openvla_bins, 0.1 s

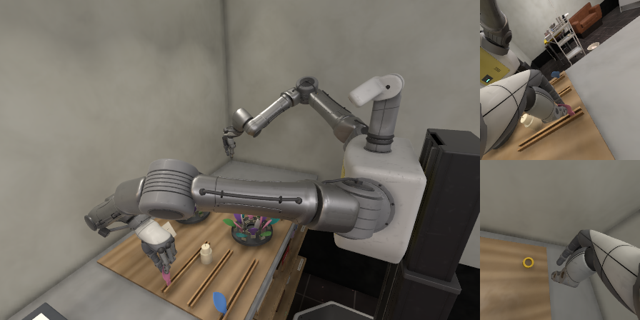R -54 -31 1230, 4 92 39, -53 -31 79, 7, tips 16 34 135, 16 67 136, 7 48 80, -11 44 71. L -227 325 707, 18 94 30, -87 0 50, 0, tips 17 -43 134, 18 -60 135, 7 -47 74, -11 -44 65. Base. Camera 641, -3 -92 -38

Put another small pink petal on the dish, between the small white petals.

128 128 128 128 128 128 18 128 128 128 128 128 128 128 128 128 128 128 128 131 114 125 128 123 126 1 128 128 128 128 128 128 128 128 128 128 127 128 128 128 128
